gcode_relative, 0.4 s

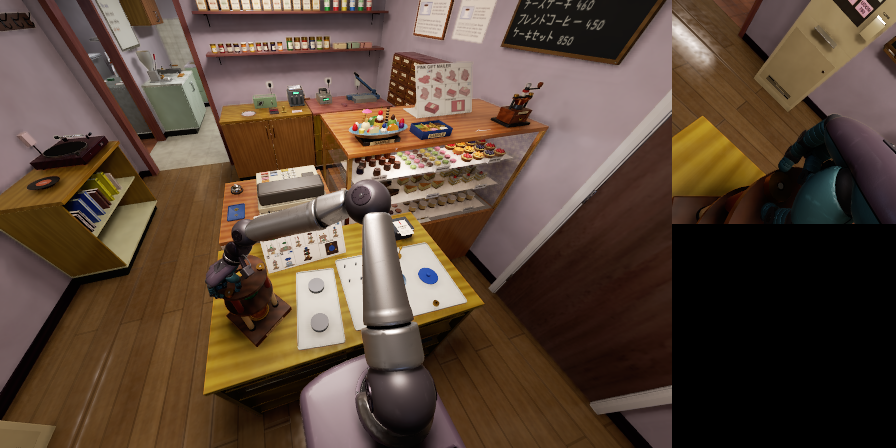R 469 346 322, 0 0 -100, -17 99 0, 20, tips 15 22 124, 16 71 125, 6 44 74, -10 40 66, -22 40 59. Base. Camera 22 130 978, 68 -22 -70, -30 -95 0

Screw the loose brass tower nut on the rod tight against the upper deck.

G91 G1 X0.0 Y0.0 Z0.0 A0.0 B0.0 C0.0 S10.7
M100 (thumb) -1.1 6.2 0.0
M100 (index) -0.7 -6.3 0.1
